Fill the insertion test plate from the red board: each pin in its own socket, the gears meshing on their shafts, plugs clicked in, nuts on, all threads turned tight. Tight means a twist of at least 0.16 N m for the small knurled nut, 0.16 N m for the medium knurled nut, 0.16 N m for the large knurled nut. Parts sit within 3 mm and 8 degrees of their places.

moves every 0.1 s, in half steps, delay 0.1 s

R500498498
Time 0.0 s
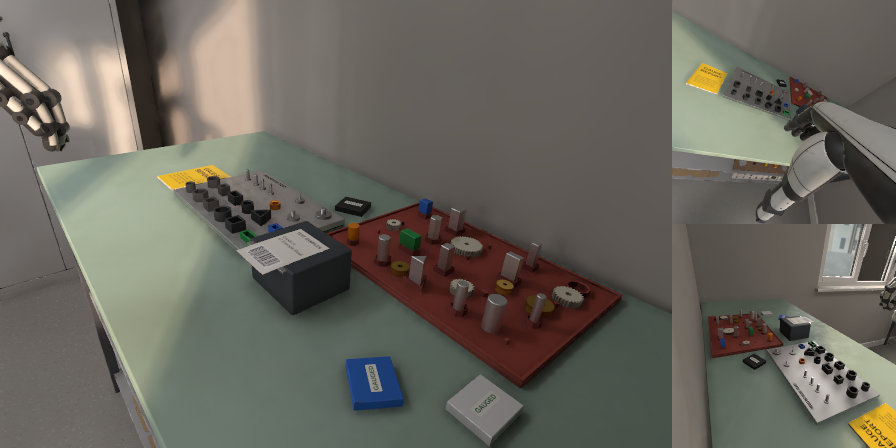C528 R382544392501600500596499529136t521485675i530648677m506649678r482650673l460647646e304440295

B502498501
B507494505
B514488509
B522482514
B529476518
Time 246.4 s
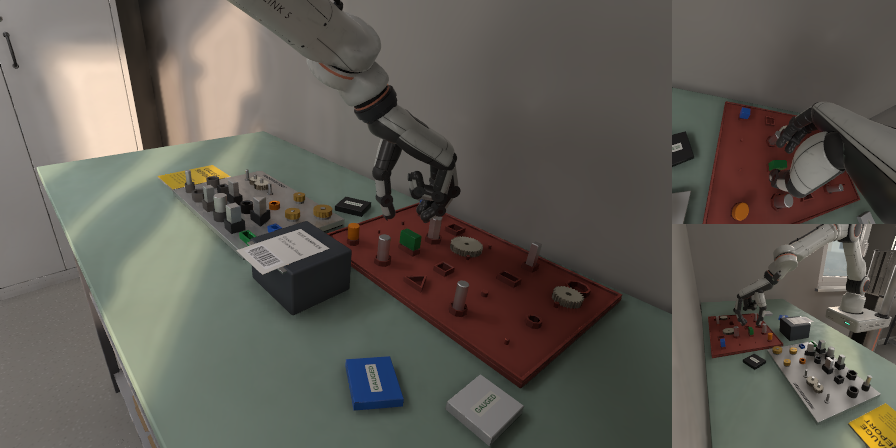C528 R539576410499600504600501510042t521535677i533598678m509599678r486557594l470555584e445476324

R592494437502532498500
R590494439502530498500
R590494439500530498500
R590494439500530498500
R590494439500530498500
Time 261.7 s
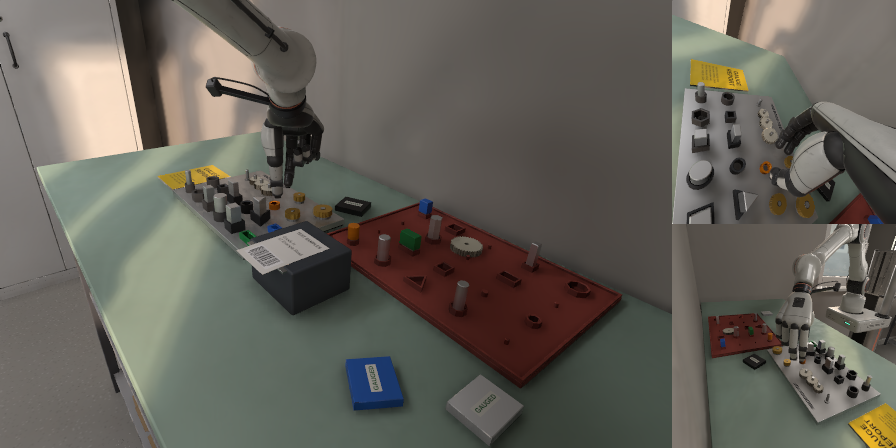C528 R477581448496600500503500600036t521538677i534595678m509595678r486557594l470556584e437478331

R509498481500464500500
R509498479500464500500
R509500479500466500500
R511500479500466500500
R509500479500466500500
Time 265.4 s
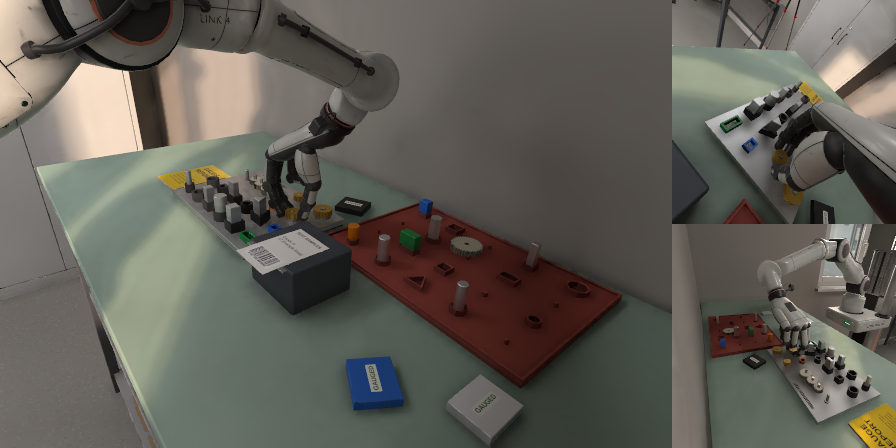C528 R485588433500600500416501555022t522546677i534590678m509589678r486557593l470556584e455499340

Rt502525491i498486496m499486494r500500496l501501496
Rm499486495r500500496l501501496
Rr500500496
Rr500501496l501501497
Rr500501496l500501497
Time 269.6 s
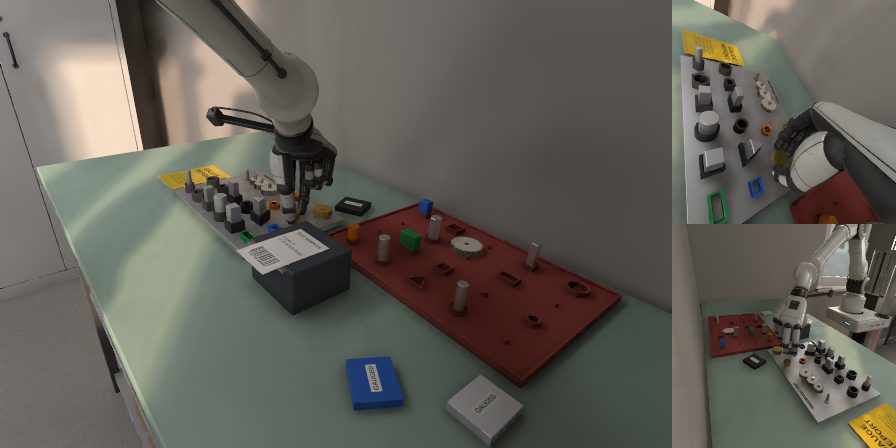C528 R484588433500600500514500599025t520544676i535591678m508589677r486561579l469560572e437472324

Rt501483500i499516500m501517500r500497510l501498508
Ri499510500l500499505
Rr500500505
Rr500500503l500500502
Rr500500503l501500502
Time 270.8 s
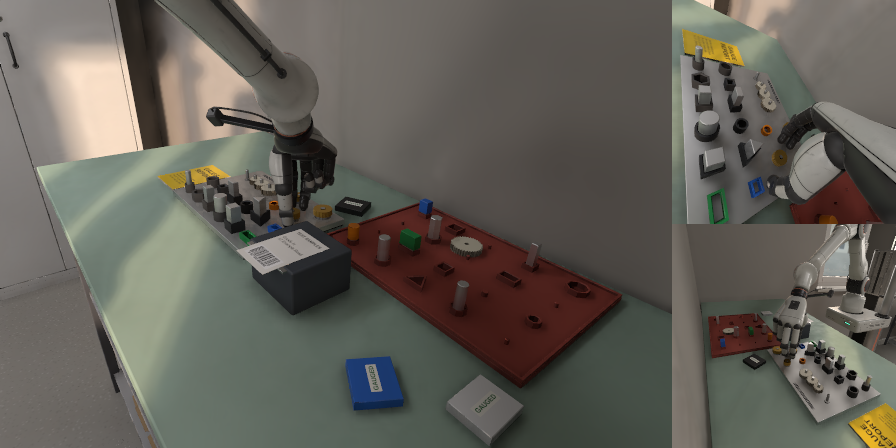C528 R484588433500600500514500599063t521524676i534608678m509609678r486557594l469555585e437472324

R518458493
R537454486
R559460481500506502500
R573470478500518502500
R582484475500524500500
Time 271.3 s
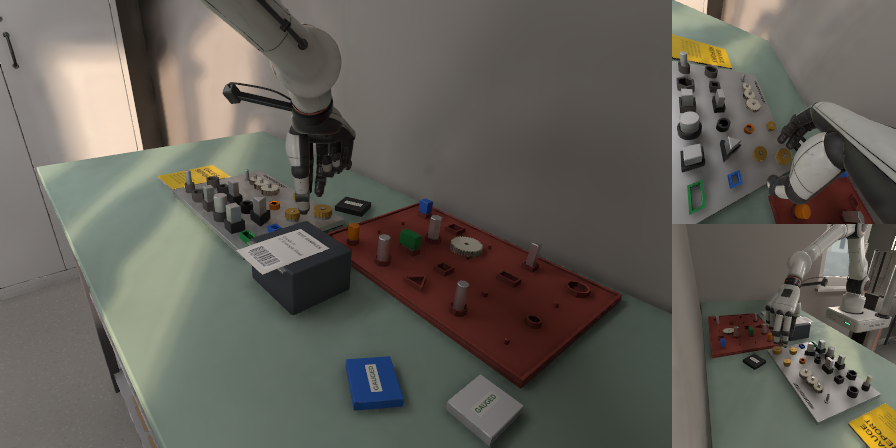C528 R494578430500600500518500598063t521524676i534608678m509609678r486557594l469555585e439471321

R592488473500524498500
R600490472500522498500
R604492470500522500500
R602494468500520500500
R602492470500520498500
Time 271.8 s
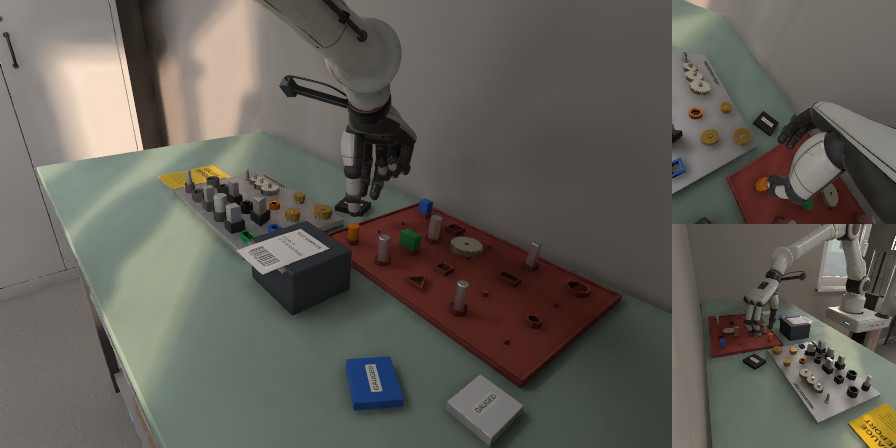C528 R523576422499600500541500591063t521524676i534608678m509609678r486557594l469555585e449475320

R600492472500520498500
R602492470500522496500
R598492470500520498500
R596490472500520498500
R588494475500520498500
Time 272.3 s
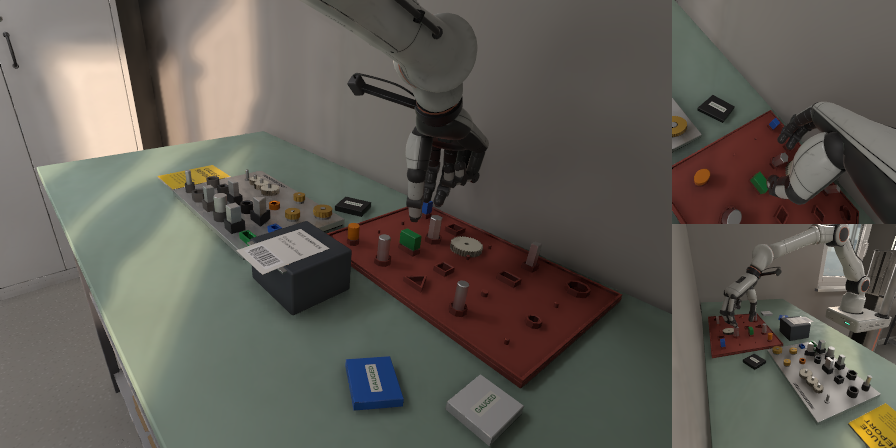C528 R550574414499600500557501582063t521524676i534608678m509609678r486557594l469555585e460484320

R578496477500520496500
R561500482500516496500
R541508488
R522512493
hold
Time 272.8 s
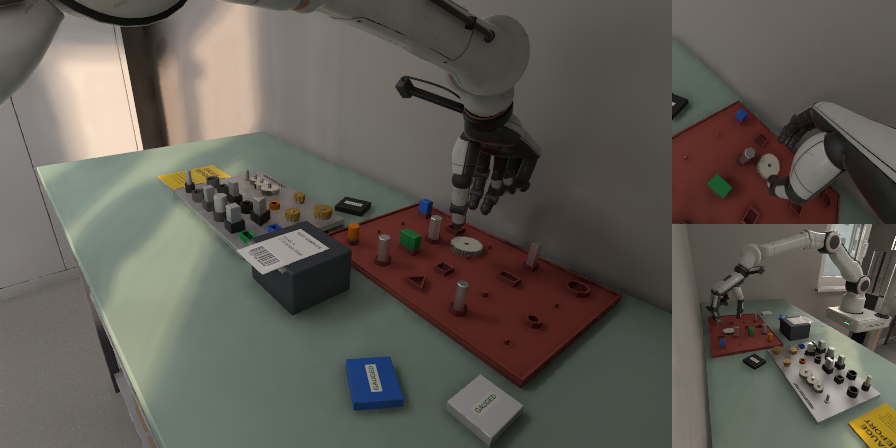C528 R565576410499600500566501575063t521524676i534608678m509609678r486557594l469555585e467491321

hold
hold
hold
R500498498
R500500498
R500514498
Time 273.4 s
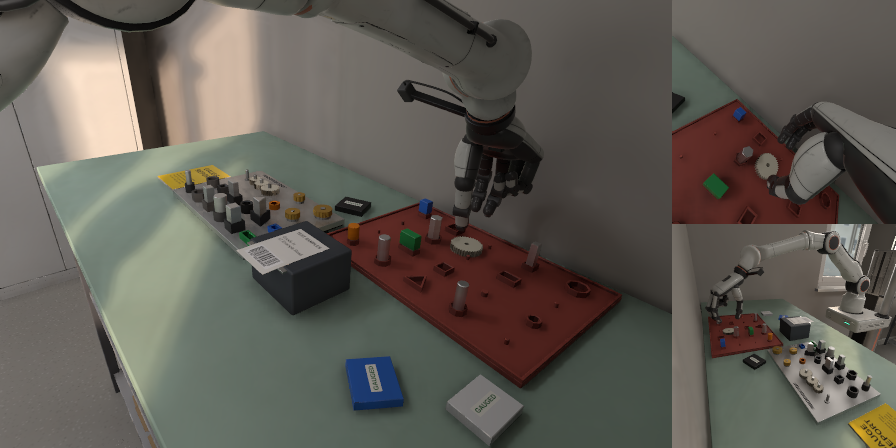C528 R566576410500600500566500575063t521524676i534608678m509609678r486557594l469555585e467491321

R500530498
R500544496
R500548496
R498542498
R498532498
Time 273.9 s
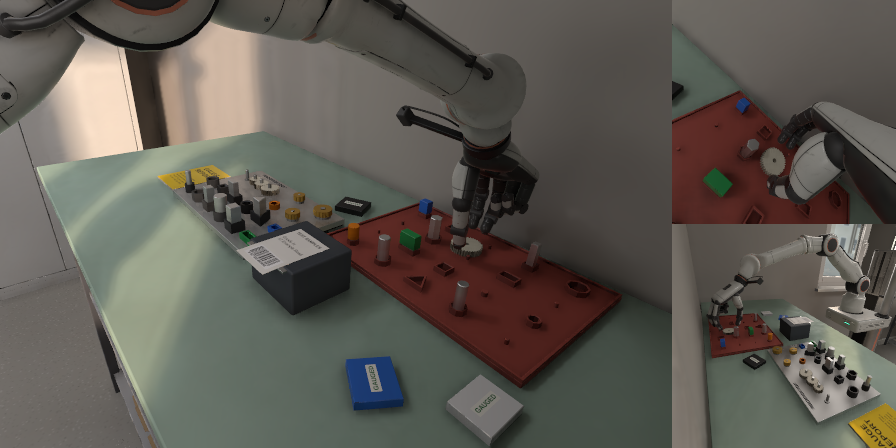C528 R566586410500600500566500575063t521524676i534608678m509609678r486557594l469555585e468494322

R498520498
R498516498
hold
hold
R498500498t500500501
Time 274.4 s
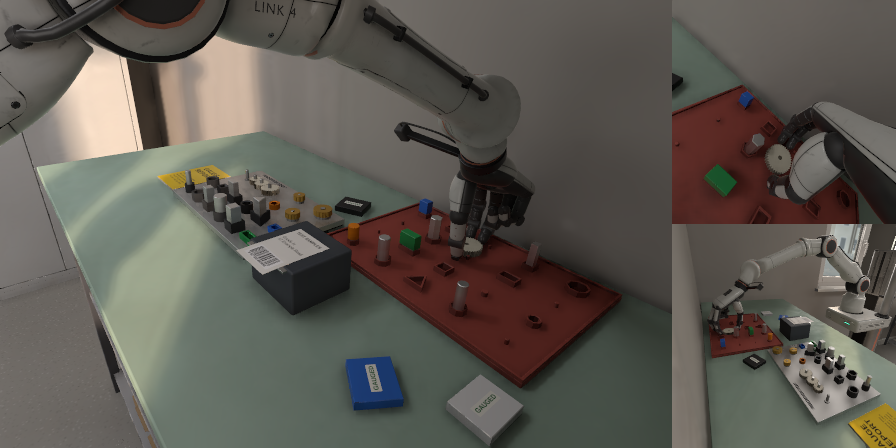C528 R566590410500600500566500575063t521524676i534608678m509608677r486557594l469555585e469495323

hold
Rt500502500i500498500m500498500
Rt500505500i500496500m500496500
R500500498i500496500
Ri500496500m500496500
Rt500505500i500496501m500496501
Ri500496501m500496501
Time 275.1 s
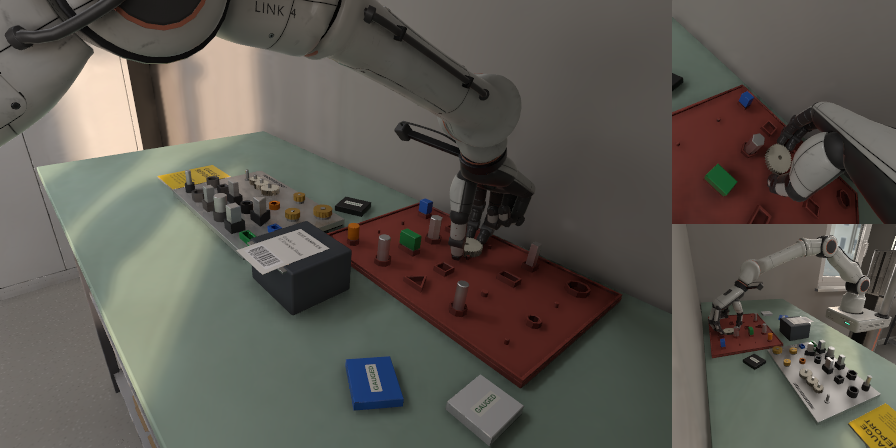C528 R566590410500600500566500575056t521527677i534604678m509604677r486557594l469555585e469495323

Rt500505500i500495500m500495500
R498500498t500505500i500493500m500494500
Rt500500499i500492500m500499500
Rt501505499i500497499m500498499r500500499l501500499
Rt501511498i499496498m500497498r500500496l501501497
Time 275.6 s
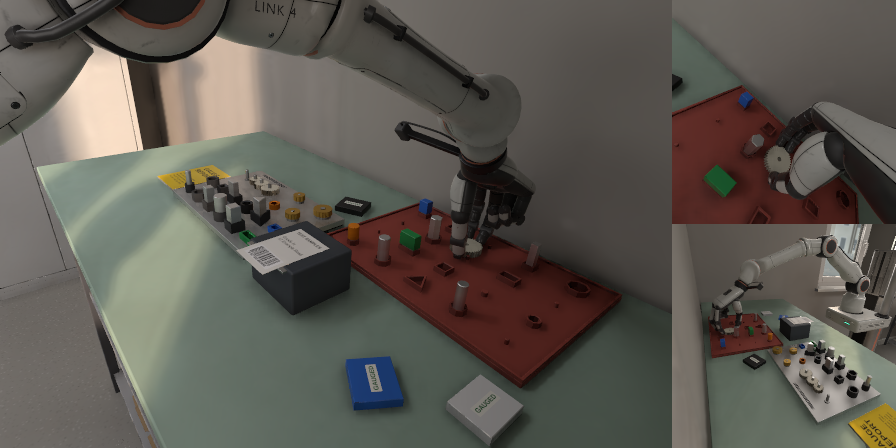C528 R566590410500600500566500575047t521530677i534599679m509599679r486557594l469555585e469495323

Rt501515497i499495498m500495498l501501496
Rr500500496l501501496
Rt501513498i499493499m500495499r500500496l501501496
R498500498r500500496
Rr499501496l500501497
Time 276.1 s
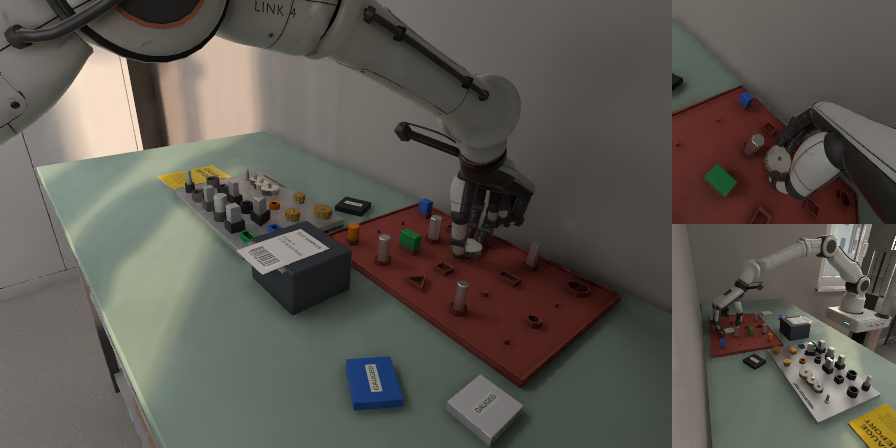C528 R566590410500600500566500575045t521532676i534599678m509598678r486557588l470557579e469495323

Rm500494498r499501496l500501497
hold
Rr500501496l500501497
hold
hold
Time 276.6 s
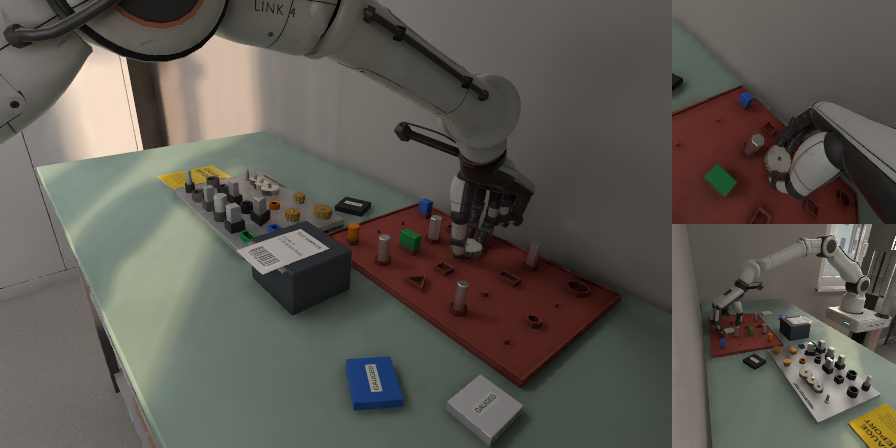C528 R566590410500600500566500575045t521532676i534599678m509598678r486559582l469559574e469495323

R498482498t502513498r500502498l500501499
R498460498
R498434500
R492424504
R471428518
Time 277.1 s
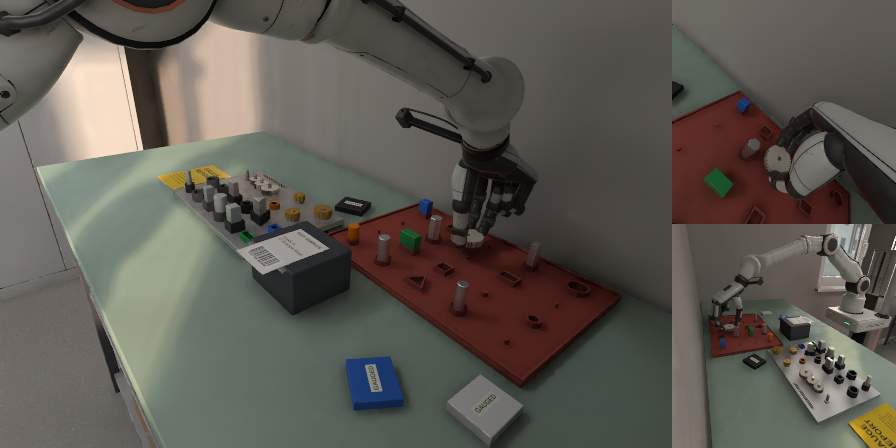C528 R565581410500600500566500575045t521532677i534599678m509598678r486560580l469560573e467491321

R446444533498498500500
R423466546498496500500
R413486553500494500500
R408500557
R406502557500496502500
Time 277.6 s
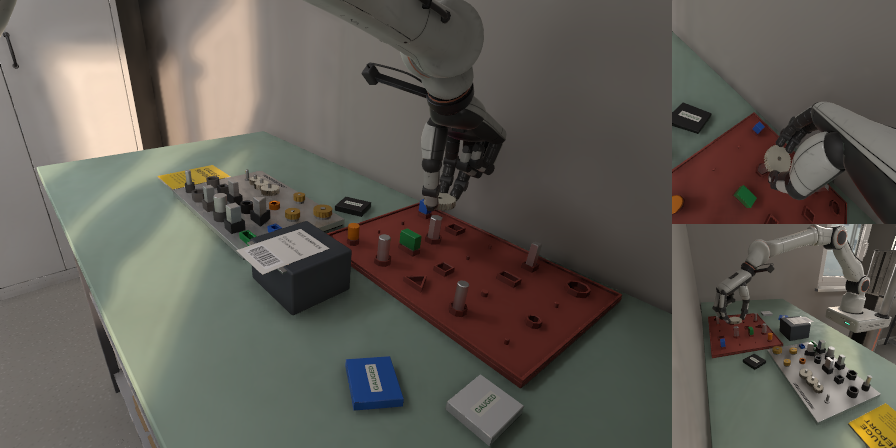C528 R551571420501600500564499577045t521532677i534599678m509598678r486560580l469560573e458485323

R406502557500494502500
R409504555
R411504555500496502500
R409504555500494502500
R409504555500494500500
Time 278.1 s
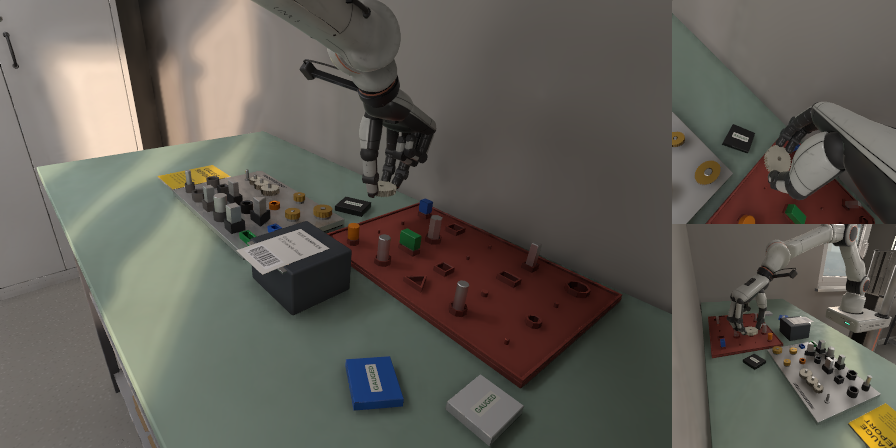C528 R523573437500600500561500580045t522532677i534599678m509598678r486560580l469560573e447481329

R409502555500496500500
R411502553502496500500
R411502553502496502500
R409502555500496502500
R408504557500494500500
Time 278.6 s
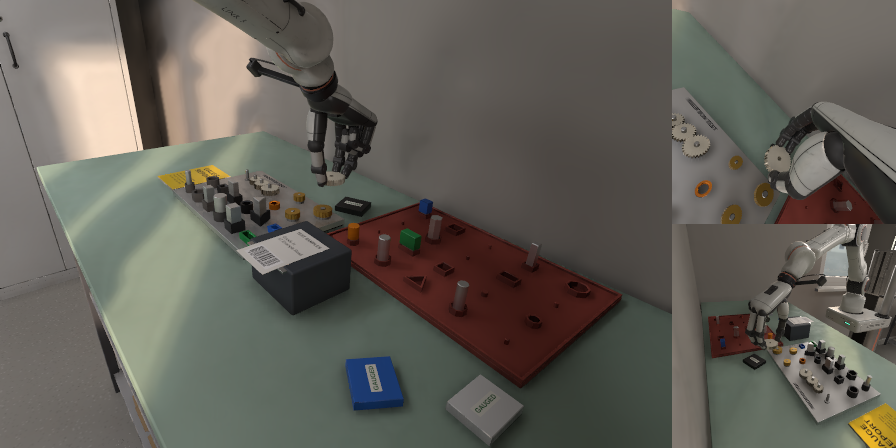C528 R501574451500600500558500582045t522532677i534599678m509598678r486560580l469560573e439481334

R407504555
R409502553502496500500
R407502555502494500500
R409504555
R413502553502496502500
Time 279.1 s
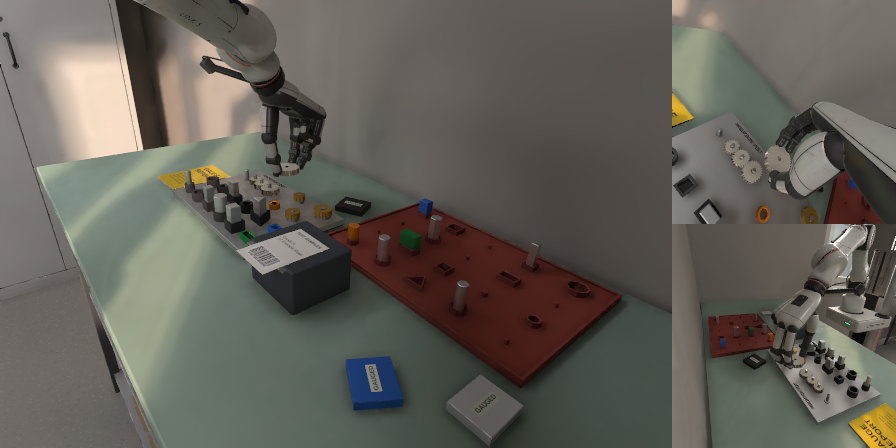C528 R476576467500600500554500584045t522532677i534599678m509598678r486560580l469560573e430486342

R415502549502496502500
R423504544502496500500
R434506538502496500500
R452510527t500513497i499493498m500495499r499501499
R471514516500498500500
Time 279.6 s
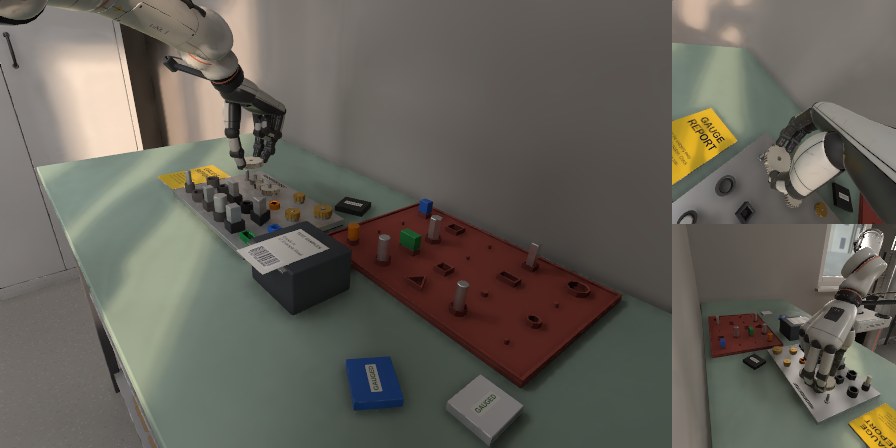C528 R454578482499600500551500586045t522532677i534599678m509598678r486561580l469560573e422495351

R486510507
hold
hold
hold
R502498498502502500500
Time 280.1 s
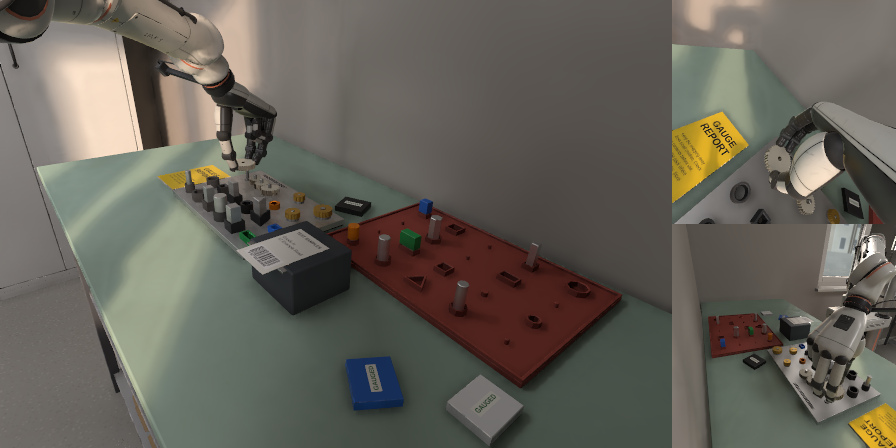C528 R451580484500600500551500586045t521532676i534599678m509598678r485561579l469560572e421496352

R504500500
R504500500500502498500
R504500498
R504502498500502498500
R506504498
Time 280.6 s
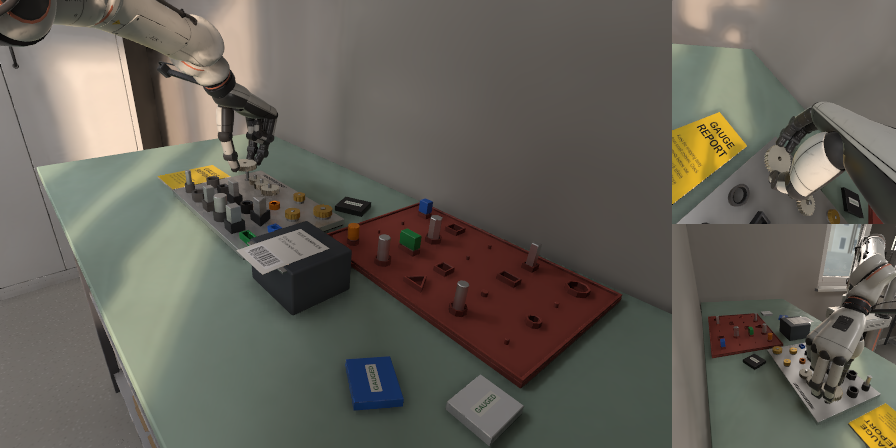C528 R452580484500600500552499585045t521532676i534599678m509598678r485561579l469560572e421497353

R504506498
R504506498
R500512498
R498518498t502513498
R498518496
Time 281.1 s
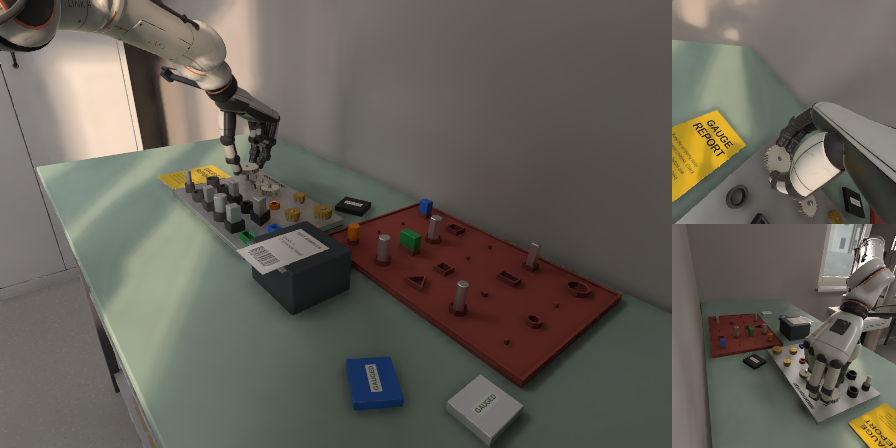C528 R453584484501600500553499585045t521532676i534599678m509598678r485561579l469560572e422499354

R500514496
R500508496500500500500
R500506498
hold
hold
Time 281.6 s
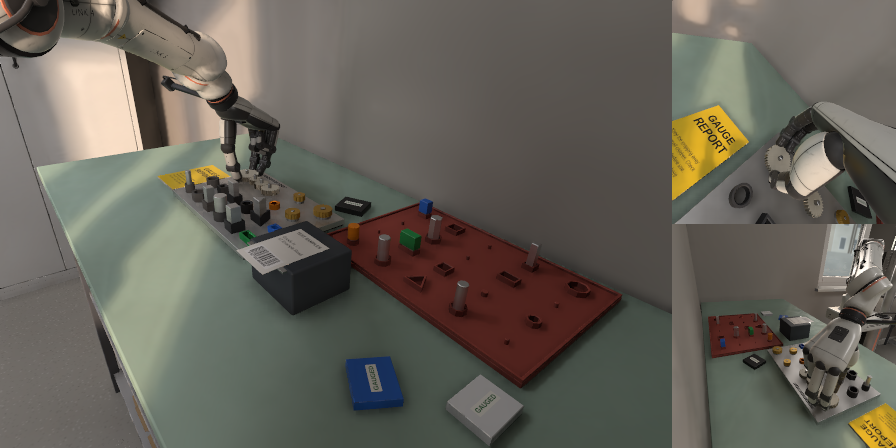C528 R453587484501600500553500585045t521532676i534599678m509598678r485561579l469560572e422500354

hold
Rt501510498i499494499m500496499
Rt500503500i500498500m500499500
Rt500499500i500501500m500501500
Rt500499500i500501500m500501500
Rt500499500i500502500m500502500
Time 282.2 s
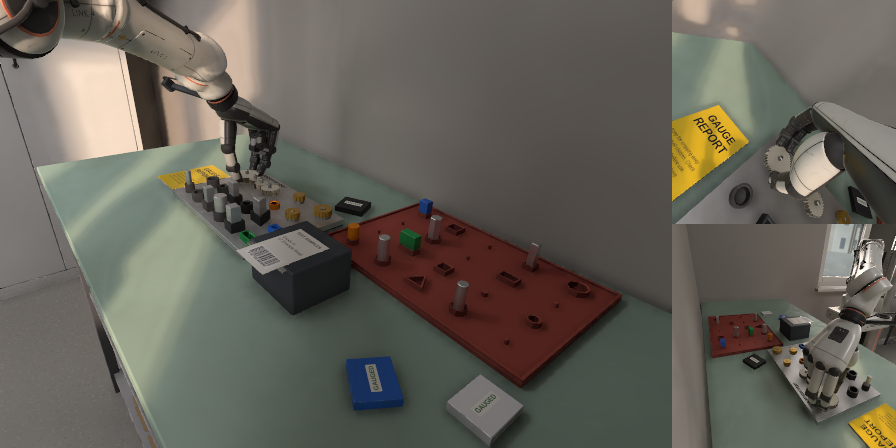C528 R453587485501600500553500585048t521531677i534600678m509599678r485561579l469560572e422500354

Rt500498500i500502500m500503500
Rt500494500i500506500m500507500r500499502l500499502
Rt500493500i500507500m500508500l500500504
Rt500496500m500505500r500497508l501498505
Rr500498505l502497508
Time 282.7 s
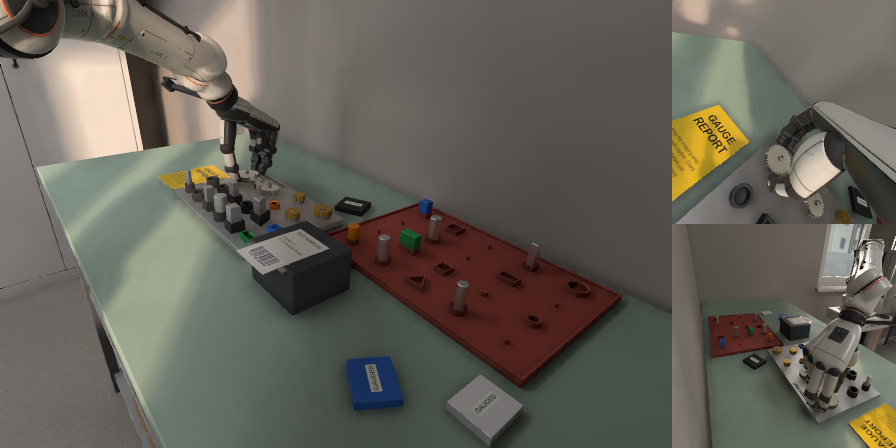C528 R453587485501600500553500585060t521525677i534607678m509607678r486560581l468559574e422500354

Ri499500500r501496506l501497506
Rr501498505l501498504
Rr500499504l500500502
Rl501500502
Rr500501502
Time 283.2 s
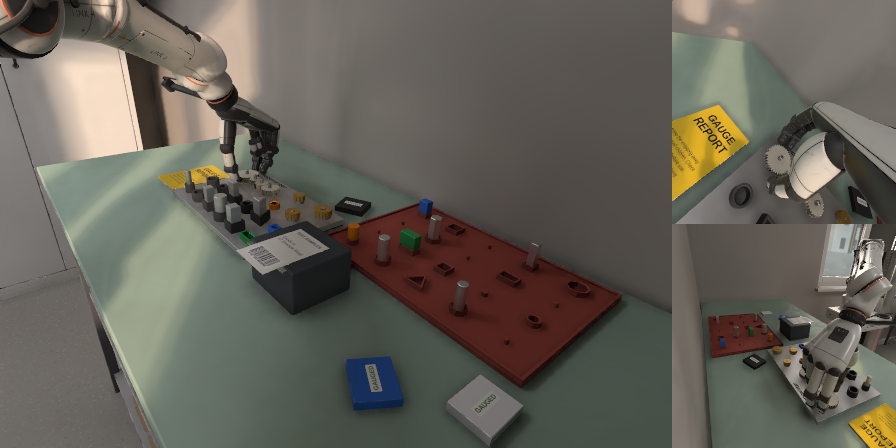C528 R453587485501600500552500585063t521524677i533608678m509608678r486556591l469556583e422500354

R500496496t500503500i500497500m500496500r500501503
R502482494t500509500i500491500m500491500
R509468488t500512500i500487500m500487500
R524464475500496500500t500511500i500488500m500488500
R540470460500490500500t500509500i500494500m500494500
R557480447500484502500t500503500i500497500m500497500
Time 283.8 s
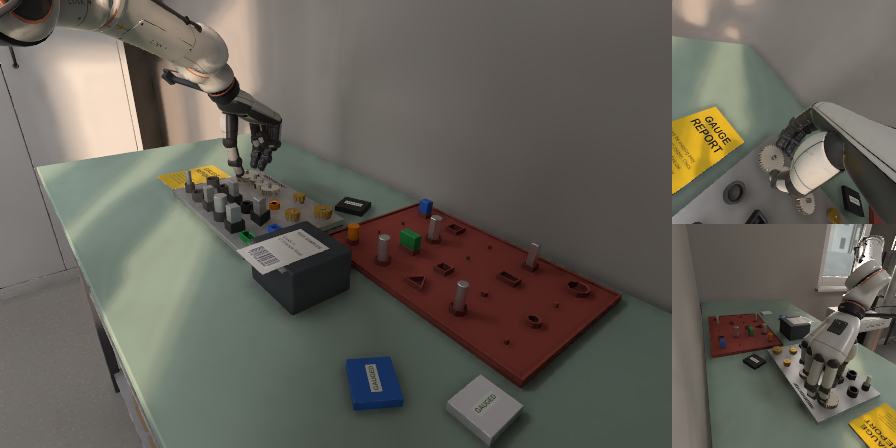C528 R456582481501600500551499586035t521537677i533594678m509594678r486557594l470556584e424494350

R566490438500480502500t500499500
R570498434500480502500t500501500
R570498434500480502500
R566498438500482502500
R560500441500484502500
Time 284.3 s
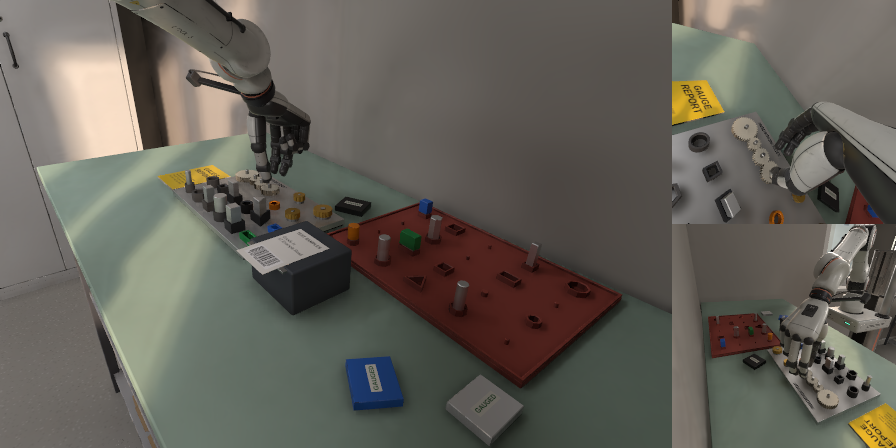C528 R474580465501600500534499594031t521540677i533592678m509592678r486557594l470556584e433484339

R551500451500484502500
R543502458500486500500
R530508470498492500500
R521514477
R511510487
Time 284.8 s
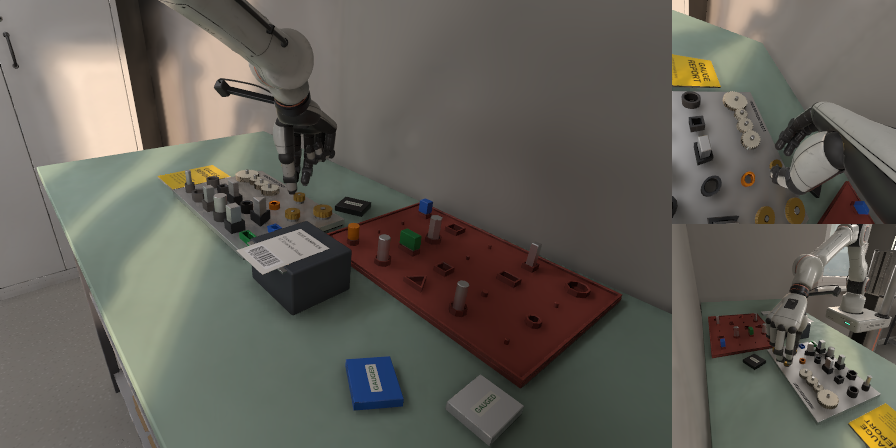C528 R485582455501600501523499597030t521540677i533592678m509592678r486557594l470556584e438481335

R504502494500500500500
R500496498
hold
R500498498
R498508496
R498516496
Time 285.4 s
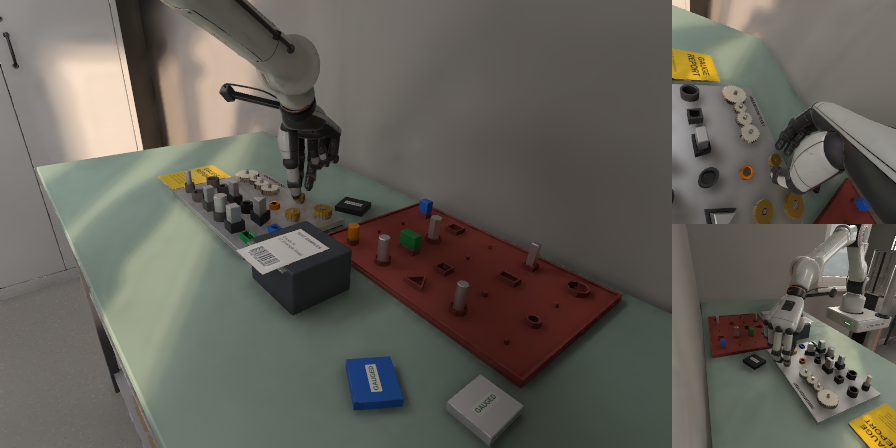C528 R487583453500600500523500597030t521540677i533592678m509592678r486557594l470556584e439482335

R498520496
R500516498
R500510496
hold
hold
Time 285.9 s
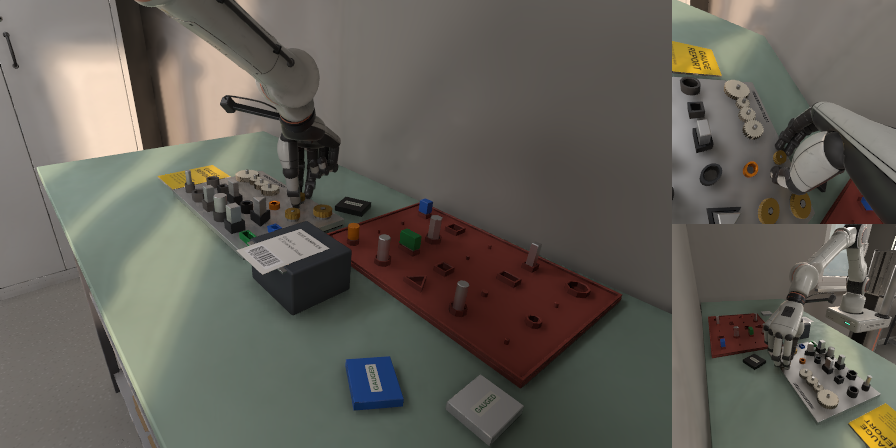C528 R486588453500600500523500597030t521540677i533592678m509592678r486557594l470556584e439483336

hold
Rt500503500i500496500m500496500
Rt500505500i500494500m500494500
Rt500505500i500494500m500494500
Rt500505500i500499500m500494500
R498498498t500505500i500499499m500494499
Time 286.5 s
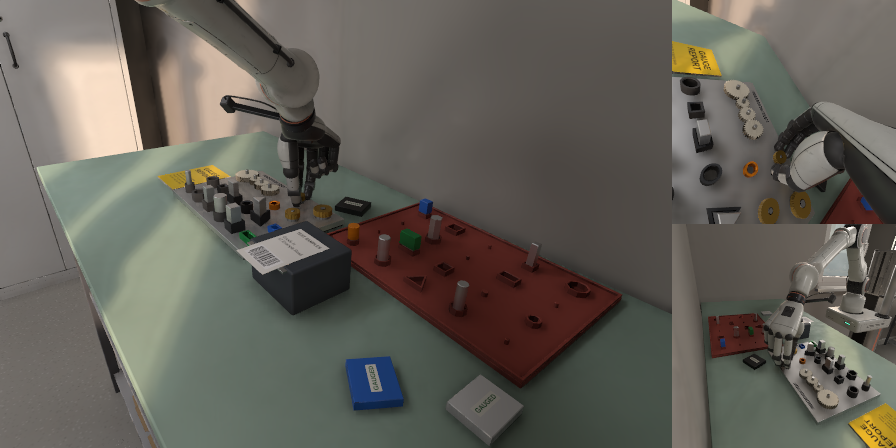C528 R486588453500600500523500597020t521545677i534588679m509586679r486557594l470556584e439483336

Rt500505500m500499499
Rt500504499i500495499m500496498r500500499
Rt501515495i499490498m499490496r500501497l500500497
Rt503525491i498485496m499485494r500500496l501500496
Rt503529489i497485495m499484493r500500496
Rt504529489i497485495m499484493r500500496l501501496
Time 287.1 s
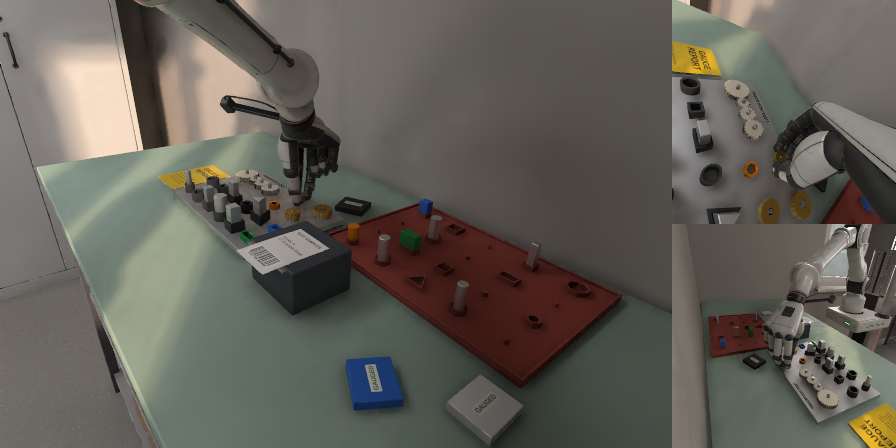C528 R486588453500600500523500597013t521550676i534585678m509583678r486557591l470556581e439483336

Rr500500496
Rr500500496l500501497
Rr499501496l500501497
hold
Ri497484494r500501496l500501497
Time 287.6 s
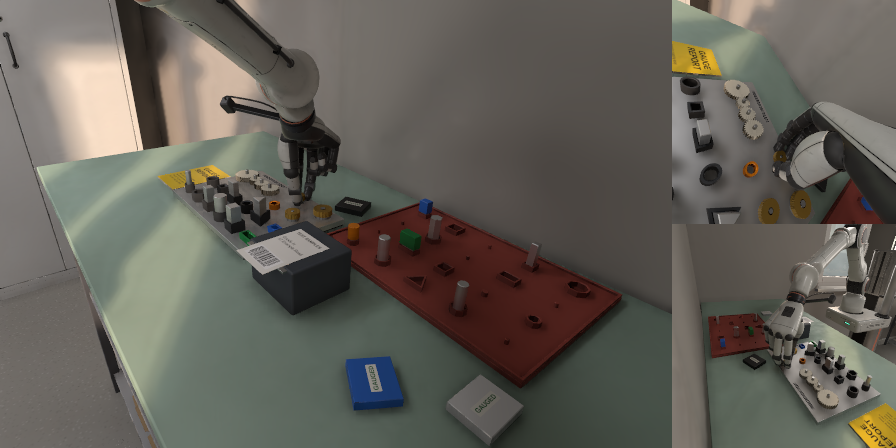C528 R486588453500600500523500597012t521550676i534585678m508582678r486557585l470557576e439483336

R498496498500510500500
R498496498500520500500m500486494r500501497l500501498
R498496498500522500500
R498496498500522500500r499502499l500501499
R498496498500524500500
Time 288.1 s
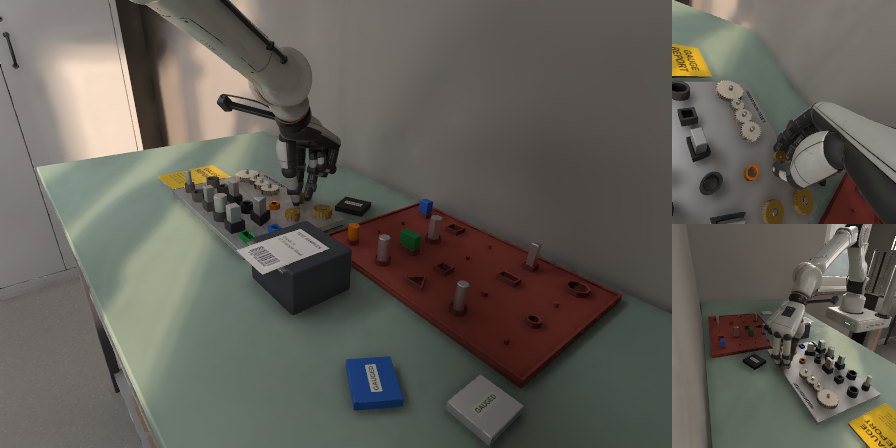C528 R486588453500600500535500594012t521550676i535585678m508582678r486559580l469559573e437482336

R498496498500524500500
R498496498500524498500r500502499
R496496498498524498500
R496498498498526500500
R498498498500528500500
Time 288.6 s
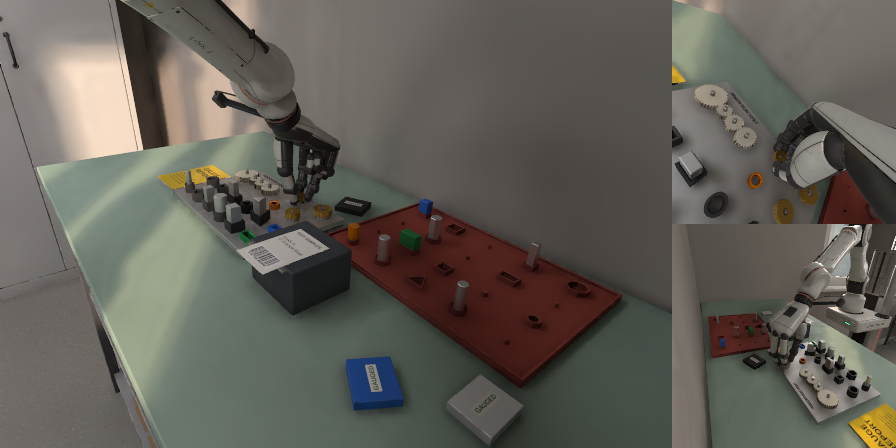C528 R486588453499600500556500583012t521550676i535585678m508582678r486561579l469559572e434481337

R496498498500530498500
R496498500498532498500
R498498500498534500500
R498498500500532500500
R498496500500520498500
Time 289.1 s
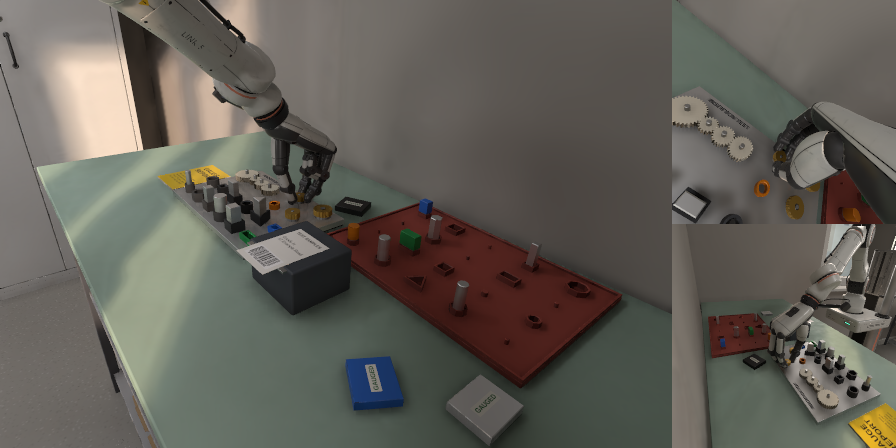C528 R486588453499600500578501563012t521550676i535585678m508582678r486561579l469559572e431483340

hold
hold
R498496500500512500500
R498498500500524500500
R498498500500534500500
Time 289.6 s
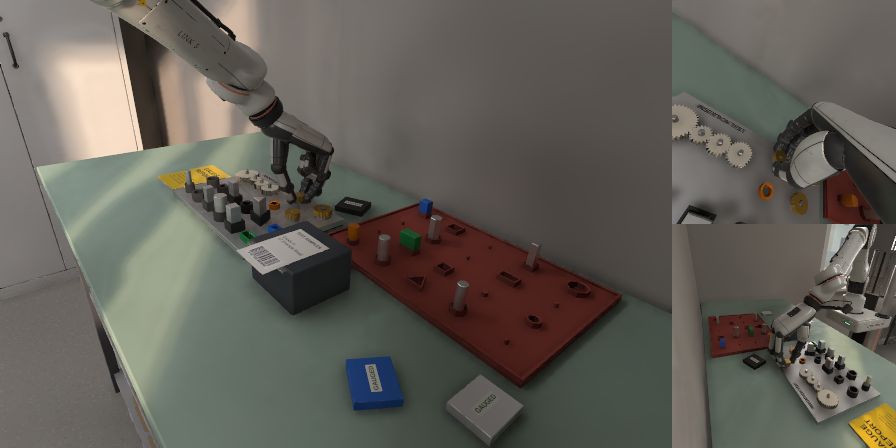C528 R486588453500600500585500553012t521550676i535585678m508582678r486561579l469559572e430484341

R498498500500542500500
R498498500498538500500
R498498500498528500500
R498498500500516500500
hold
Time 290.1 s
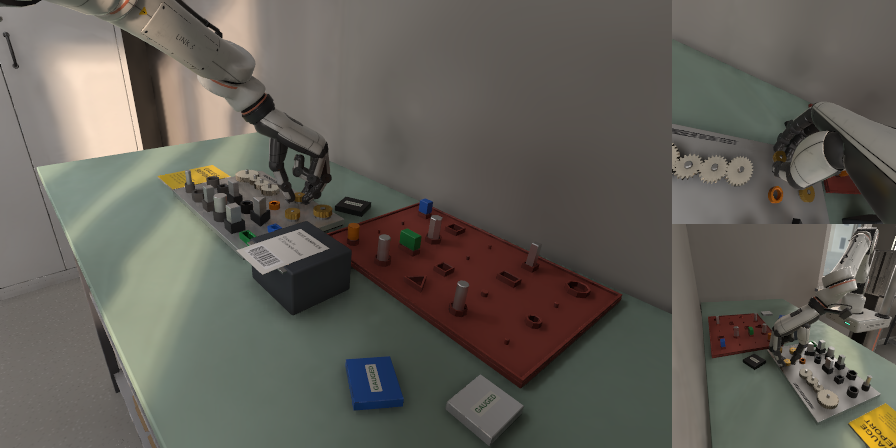C528 R486588453499600500596500526012t521550676i535585678m508582678r486561579l469559572e428489346

hold
R498498500498512500500
R498498500500526500500
R498498500500536500500
R498498500500540500500
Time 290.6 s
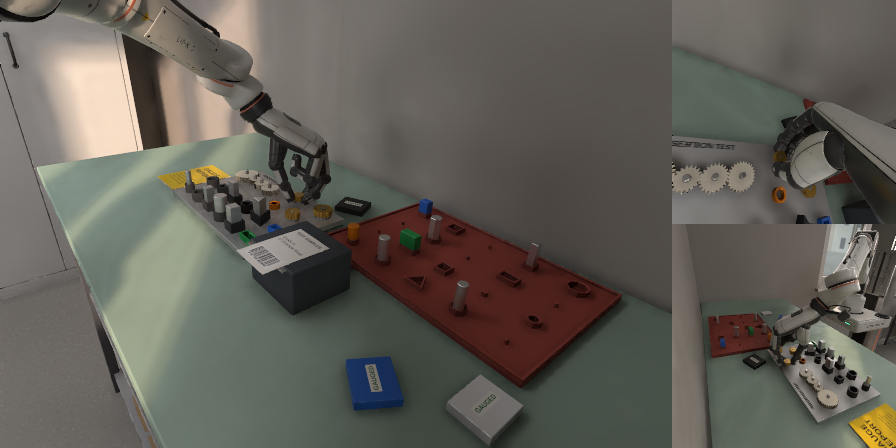C528 R486588454500600500599500515012t520550676i535585678m508582678r486561579l469559572e428492348

R498498500500538500500
R498498498500530500500t507529489
R500498498498516500500
hold
hold
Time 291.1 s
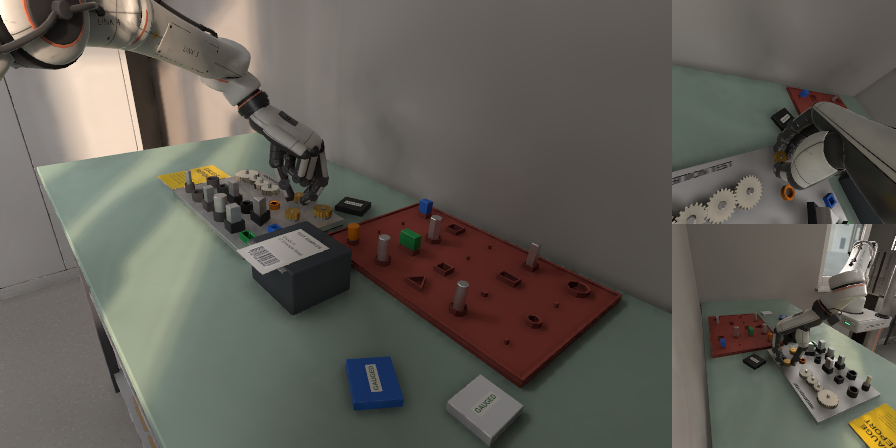C528 R486588454500600500599500487012t519550676i535584678m508583679r486561579l469559572e427503355

hold
R500498498500508500500t509529489i496484495
R500498498500516500500
R500498498500518500500
R500498496502516500500
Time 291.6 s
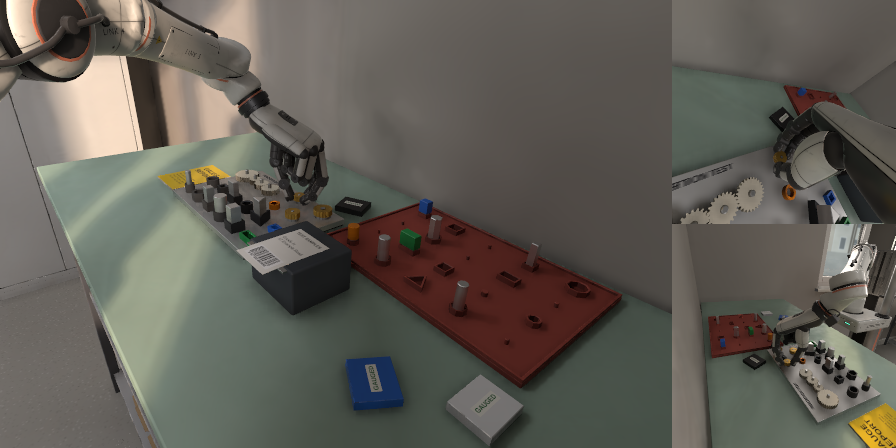C528 R486588454500600500598500480013t518550676i535584678m509583679r486561579l469559572e427508357

R500498496502510500500t510530489i496485494
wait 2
Rt511530488
hold
Rt506516495i498492497m500492496
Rt499500500i500500501m500499500
